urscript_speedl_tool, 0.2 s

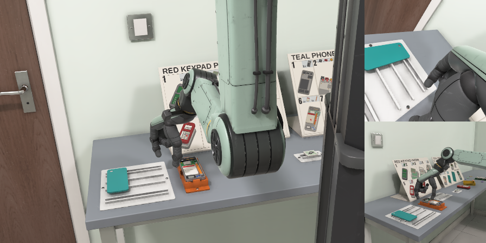R -74 475 939, -4 100 -2, -64 -1 77, 39, tips 19 16 148, 19 96 150, 8 52 90, -13 49 80. Base. Camera 1350, -2 37 93, 100 6 0

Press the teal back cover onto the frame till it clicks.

speedl(in_tool([0.065, 0.052, 0.002, 0.05, 0.02, -0.68]), a=5)
rq_move(170)
set_thumb([0.000, 0.000, 0.000])
set_index([0.000, 0.000, 0.000])
set_middle([0.000, 0.000, 0.000])
set_ring([0.000, 0.000, 0.000])
set_base([0.000, 0.000, 0.00])
